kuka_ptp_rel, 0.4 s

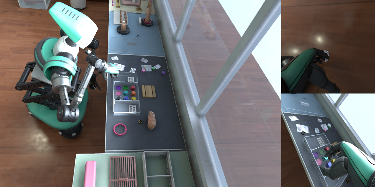R joints 97 71 -13 120 106 -105 13, 457 -265 931, 0 0 -100, 79 61 0, 30, tips 16 24 124, 23 69 125, 6 70 125, -10 40 66, -21 39 60. L joints 56 38 -118 67 21 -32 -129, 285 295 121, 45 -27 -85, 60 -61 52, 92, tips 15 12 123, 22 -91 126, 4 -98 126, -13 -91 122, -31 -95 107. Torso joints 11. Base. Camera 514 -1077 1827, 11 62 -78, 99 0 14

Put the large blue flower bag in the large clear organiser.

R: GRIP(30.7)
L: PTP_REL {A1 0.00, A2 1.32, A3 0.08, A4 1.47, A5 -1.01, A6 -0.23, A7 0.49}
L: GRIP(91.6)
